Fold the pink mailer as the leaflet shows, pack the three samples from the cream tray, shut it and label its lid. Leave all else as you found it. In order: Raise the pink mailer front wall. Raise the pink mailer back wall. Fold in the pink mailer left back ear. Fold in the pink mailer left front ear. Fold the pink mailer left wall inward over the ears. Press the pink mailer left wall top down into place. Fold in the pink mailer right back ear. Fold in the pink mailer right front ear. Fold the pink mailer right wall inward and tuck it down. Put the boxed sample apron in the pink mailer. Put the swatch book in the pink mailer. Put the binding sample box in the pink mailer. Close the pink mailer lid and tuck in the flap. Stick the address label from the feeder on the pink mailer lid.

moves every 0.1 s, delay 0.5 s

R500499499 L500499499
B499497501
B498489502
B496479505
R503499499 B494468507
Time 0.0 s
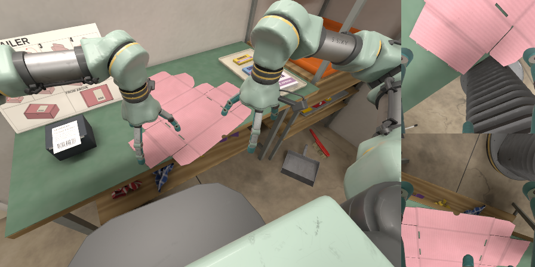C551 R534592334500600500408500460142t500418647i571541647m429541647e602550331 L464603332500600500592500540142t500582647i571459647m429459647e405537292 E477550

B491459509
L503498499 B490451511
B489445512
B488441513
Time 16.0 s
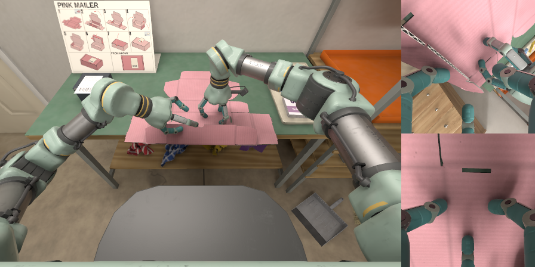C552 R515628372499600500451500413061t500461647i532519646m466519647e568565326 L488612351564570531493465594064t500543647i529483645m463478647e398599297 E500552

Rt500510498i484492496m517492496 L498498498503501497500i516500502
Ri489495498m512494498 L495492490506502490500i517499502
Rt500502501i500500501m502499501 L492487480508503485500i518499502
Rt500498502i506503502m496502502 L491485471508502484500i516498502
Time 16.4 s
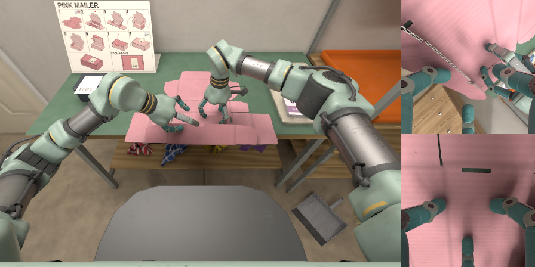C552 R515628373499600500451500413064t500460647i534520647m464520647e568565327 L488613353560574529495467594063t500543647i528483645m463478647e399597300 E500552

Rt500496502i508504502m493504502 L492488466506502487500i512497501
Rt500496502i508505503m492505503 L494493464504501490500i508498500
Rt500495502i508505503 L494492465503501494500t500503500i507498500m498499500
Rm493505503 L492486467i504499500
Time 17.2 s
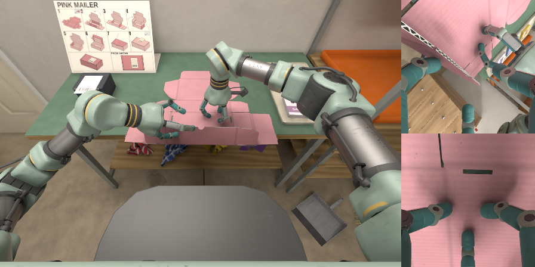C552 R515628372500600502451502413040t500469644i523513643m477513644e569565326 L486608342574558534490459591075t500543647i546479647m463478647e391604286 E500552

R516466504512483507500t500499500i502501500m498501500 L522493523488495533500
R523473506517476510500t500495500i505503500m495503500 L528501529486493541500t500504500i501498500m496498500
R529478510522469513500 L532504533484492546500
R534482512526463515500t500494500i505503500m495503500 L530511533485492546500t500505500i504498500m496498500
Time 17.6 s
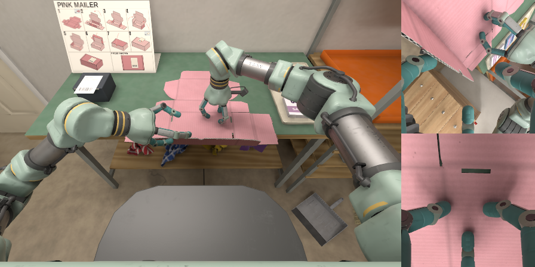C552 R515628372500600500451500413050t500465646i528516646m472516646e569565326 L483602333574557535489459590084t500547647i550477647m459476647e387602283 E500552

R538484514528459517500 L526521528487493541500t500503500e582435543
R539484514529458517500t500496500i504502500m496502500 L517531519491495530500t500503500m497498500e563463524
R538484514529459517500t500497500m497502500 L508536510
R535485515529461517500t500496500i504502500m496503500 L501538503t500502500i502499500m498499500
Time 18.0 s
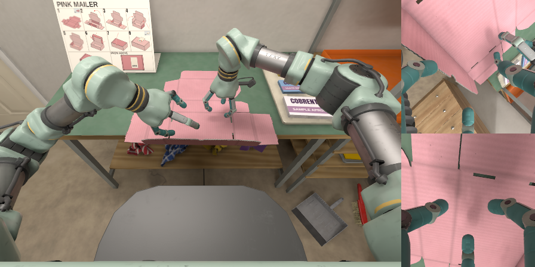C553 R519617373493599511465508407059t500462647i532519647m468519647e580560324 L488599339551581528497468595087t500551647i545474647m456474647e399584306 E500552

R531486514527464515500i503502500m497502500e526518475 L498537499e503517499
R529488514525467514500 L498534498e500515498
R527493514522470513500t500498500i502501500m498501500 L499530498
R525504515520472512500 L500526498
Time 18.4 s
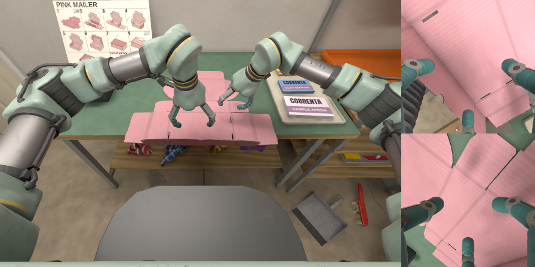C553 R529612378465589530504533406070t500456647i537522646m463521647e601566313 L495606349506599515501485599095t500556647i548472647m452473647e425561323 E500552

R519515514517478510500 L500521498501500500500
R510525512511486506500 L499517498503500500500
R503525508506493503500 L499513497507500500500e499504499
R500517503 L499510497513500500500e497497500
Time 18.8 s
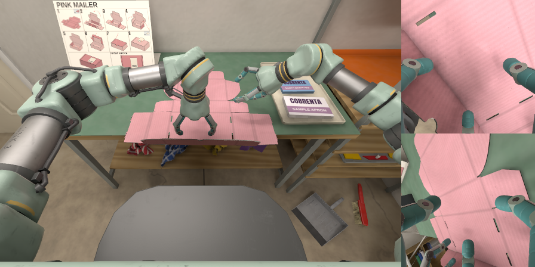C553 R539608383437570533532562428078t500453647i541524646m459524647e613572304 L496618350500599514501486599098t500557647i550472647m451472647e428565324 E500552

R499508500 L499509497514500500500m499500500e497496500
L499506497511500500500
L499506499
Li500499500m498499500
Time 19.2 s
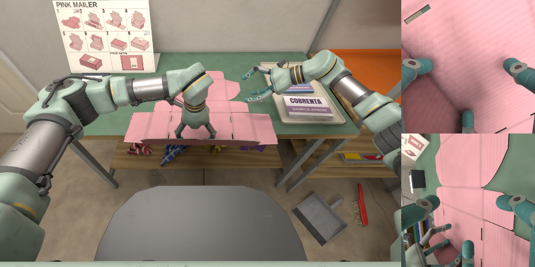C553 R546611388421556526539578451080t500452647i542524646m458524647e609578304 L496626350500599515501485599099t500558647i550471647m451472647e428569323 E500552

hold
hold
R486498498500495500500 Li500499501
R473498496501490500500
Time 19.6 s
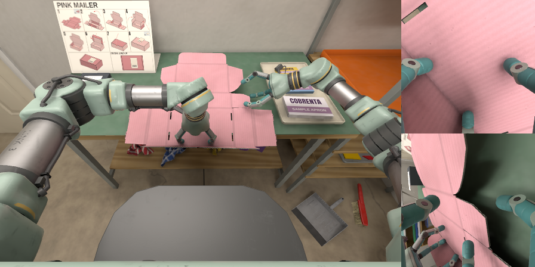C552 R547615390420555525540579454081t500452647i542524646m458524647e607580306 L496628350500596528501472596099t500558647i550472646m451472646e427568324 E500552

R461498494501486500500
R458498493501485499500 Lm497499501
R461497494501486499500
R466498494500487499500 Li500499501
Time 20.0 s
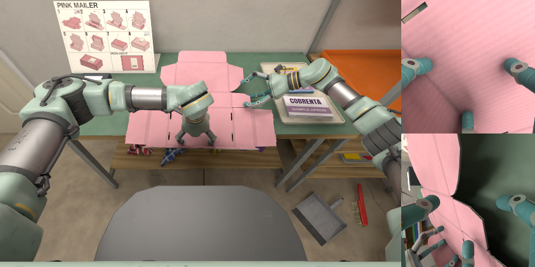C552 R546616390420555525540579454081t500452647i542524646m458524647e607581306 L496628350500595530501470595099t500558647i550472646m451471646e427568324 E500552

R471498495500489500500
R476498495500491500500 L499506500499500500500
R484500495502493501500 L499506501496500500500
R492501495504495501500 L499506502492500500500i501498501
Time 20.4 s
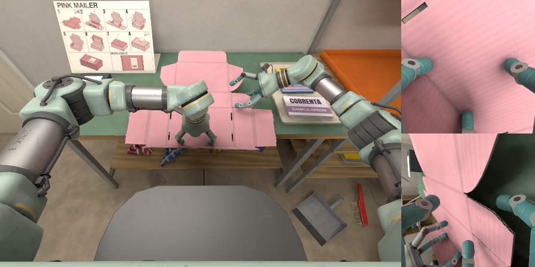C552 R535615388417555513546580461081t500452647i542524646m458524647e600580311 L496628350500595530501470595099t500558647i550471646m451471646e427568324 E500552

R498501494506496501500 L499506503490500500500m496499501
R500500493507496501500 L499506503489500500500
R500500493508496501500 L499507503488500500500t500501500m496499500
R500500492508497501500 L499508503487500500500i501499500m496500500
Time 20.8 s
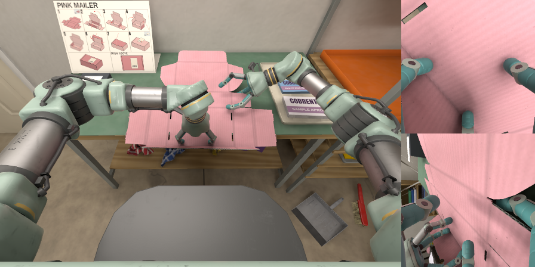C552 R526615386417555503551580467081t500452647i542524646m458524647e592578315 L496628350500596529501471596099t500558647i550471647m451471647e427568324 E500552

R500500492508497501500i496500501 L498509502487500500500
R500499492508497501500i495499501 L498510502487500500500
R500499492508497502500i493497501 L498511501487500500500t500503501i501500500
R500499492509496502500i491495500 L498512501487500500500
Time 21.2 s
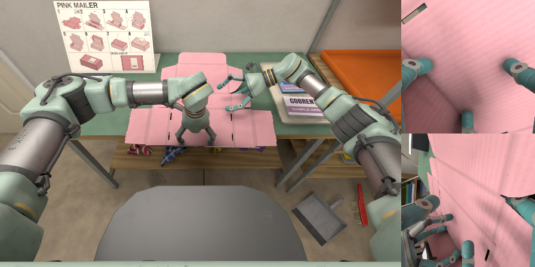C552 R525616385416554502552582476082t500452647i545525646m458524647e592579315 L496628350500598520501480598099t500557646i550471647m450470647e428567324 E500552

R499499489513495501500i490494500 L498512500489500500500i501501500m499501500
R499500485518494499500i489493500 Lt500504501m499502500
R498501481522494498500i489492499
R496501479523496498500i488491499 Lt500505501m499502500
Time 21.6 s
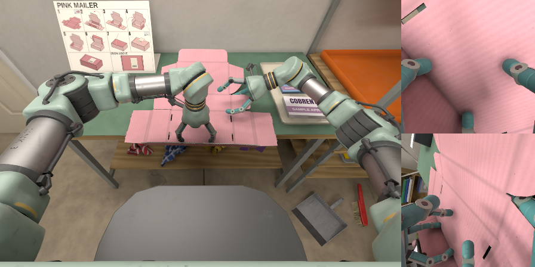C552 R525617383415553504552584486085t500451647i548529647m458524647e595581313 L496628351500600508501492600100t500556646i550470647m449470647e429567324 E500552

R494501478523500498500i487491499 Li500502501
R492501478523505498500i486491499 Lm500502500
R491501479522508498500i486492499 Lt500505501
R490502480521508498500i485492499 Lt500505500m500502500
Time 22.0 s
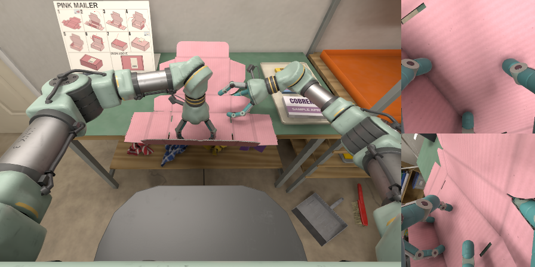C552 R525617380415551507552586502085t500451647i547529647m458524647e599584310 L496628351500600499501501600100t500556646i550470646m449470647e431566325 E500552

R491504484516506499500 Lt500506500
R493506488511503499500i487494499 Lm501502500
R495509492
R496510494
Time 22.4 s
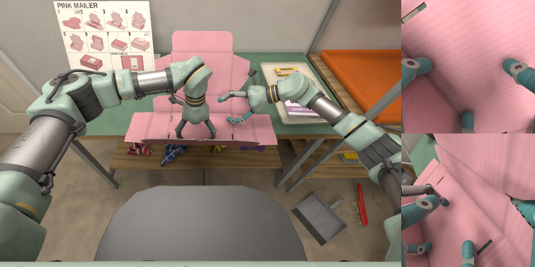C552 R525618374416550522555580523083t500451647i546525646m458524647e607589302 L496628351500600499501501600100t500557647i551471646m449470646e431566325 E500552

R496510495500500500500m498502500 Lm501502501
Ri491497499
Ri491498500m495505501 Lm502502501
Ri491499500m493506501
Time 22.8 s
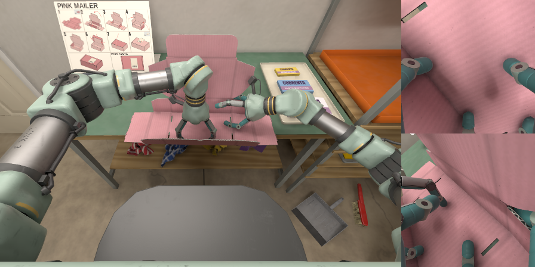C552 R523619371419547536558574534079t500451647i541523646m459523647e613593294 L496628351500600499501501600100t500557647i551471647m449471646e431566325 E500552

R496508497m492507501 Li499500501
Ri492500500m491508500
Rm491509500 L497504500498501500500m503502501
Ri492501500m490510500 L496488500498502499500
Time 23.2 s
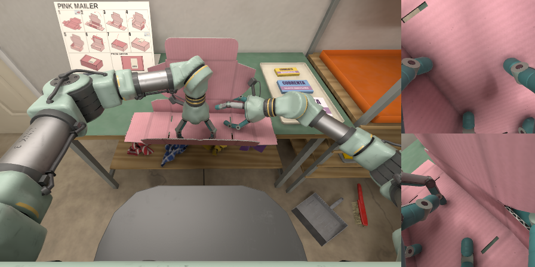C552 R523620370420547537559573535075t500451647i541521646m462520646e613593294 L496628352500600499501501600100t500558646i551472647m449471646e431566326 E500552

Ri493501500m489510500 L486477502503511495500t500498500i495502500m506503500
Ri493502499m489511499 L469469505511525488500t500485500i483510499m518509499
Ri494502499m490513499 L453472507518539482500t500473497i471517494m529515494
Ri494502499m490514499 L442478509522547479500t500499500i500500499m500499500
Ri495502499m489514499 L440484510524550478500t500503500i506496500m493496501
L443487511524548479500t500502501i508495502m491495502
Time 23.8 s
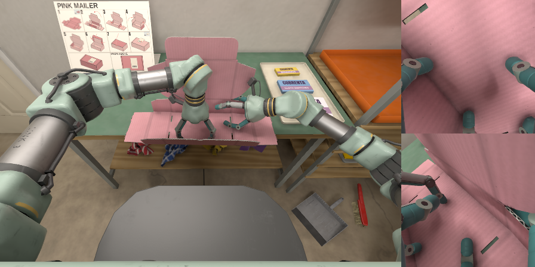C552 R523620370420547537559573534076t500451647i541522647m461520647e613593293 L495627351500600498502502600101t500561647i550472647m450473647e431566325 E500552

Ri495501500m488513499 L446489512523545480500t500497500i502499501m498499500e434511450
Ri495500500m487513499 L451490511521541482500e449504457
Rm487514499 L455491511519537483500
Ri495500500m486514499 L459492511518535484500i499500500
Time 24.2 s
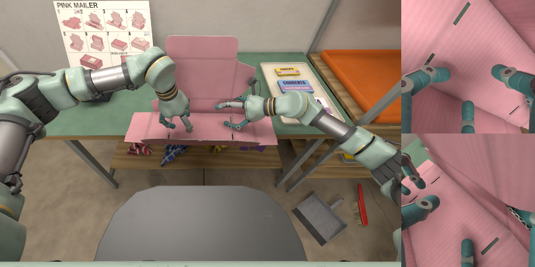C552 R523619370420548536559573534078t500451647i541524647m460522647e614593293 L482619354522597513542479588066t500546646i533481645m467481646e409564318 E500552

Ri496499500 L461493515517534485500t500495499i494503499m506503499
Rm486514498 L463495518516533485500t500497500i498501500m502501500
Rm485515498 L469497524515529486500t500494499i492505499m508504499
L483502534511520490500t500500501i501499500m499500500
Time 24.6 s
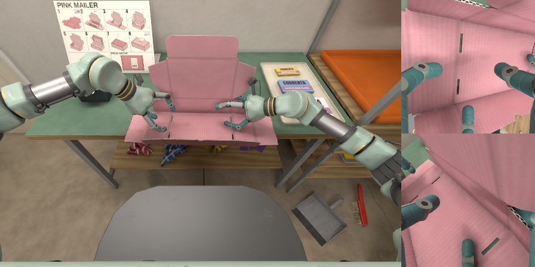C552 R523619370420547536559573534079t500451647i541525646m460523647e614592293 L465615358550585517570449550075t500546647i539477647m461477646e385567302 E500552

L500506539
Ri496498500m484515498 L521506530503505498500m497498501
L533505514501500500500t500501500
Ri497498500 L533502495498495500500
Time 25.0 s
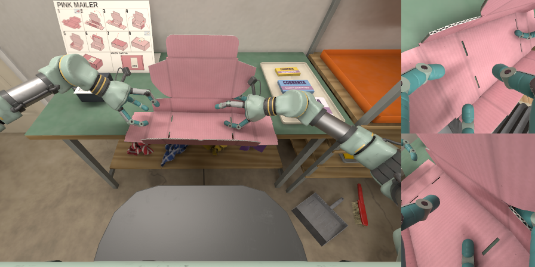C552 R523619370420548536559573534079t500451647i542525647m460523647e614592293 L453613363569572508571431512068t500542646i536479646m464479646e379569295 E500552

Rm483516498 L526500483495489498500
L518497476492482496500
Ri497498500m483517498 L517496473490477494500
Rm482517498 L520495473489475493500i499501500
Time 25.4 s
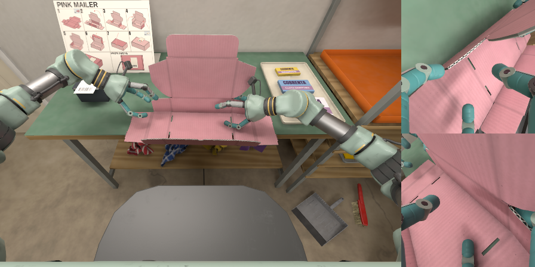C552 R523619370420548536559573534080t500451647i542525647m460523647e614592293 L453614374575566504566425497069t500543647i537479646m463479646e388571303 E500552

L525496475490475492500
L530496479494477492500
Rm481517497 L534497484497479492500
L537498491500481493500i497501501
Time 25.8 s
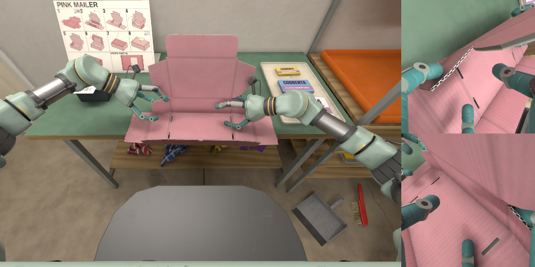C552 R523619370420547536559573534080t500451647i542525647m460523647e614592293 L462614369575565510564424510071t500543647i538478646m463478647e387574301 E500552

Rm481518497 L539498498501482493500
Rm480518497 L539498506502482493500
Ri498497500 L535498513503483494500i496501500
L529497519503484494500
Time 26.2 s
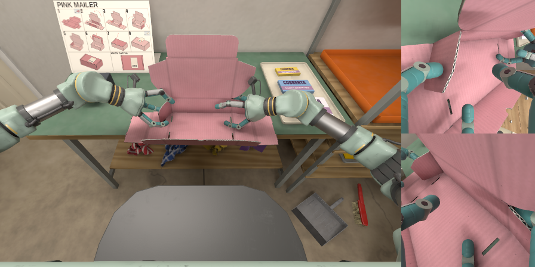C552 R523619370420547536559573534080t500451647i542525647m459523647e614592293 L470613362575561525552422533071t500543647i539479646m463478647e381576294 E500552

L522498519503487495500i498501499
Rm479519497 L513498514502491497500
hold
hold
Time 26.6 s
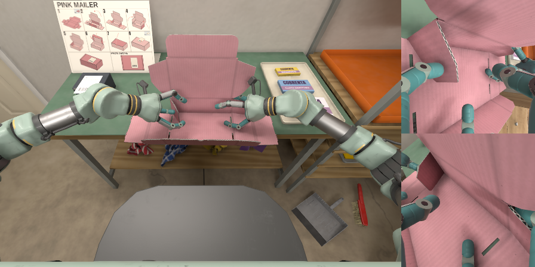C552 R523619370420547536559574534080t500451647i542525647m459523647e614592293 L482613363572555542539418542070t500543647i538478647m463478647e383580295 E500552

Li501500500
Rm478519496 Li502500500
hold
Rm478520496 Li503500500
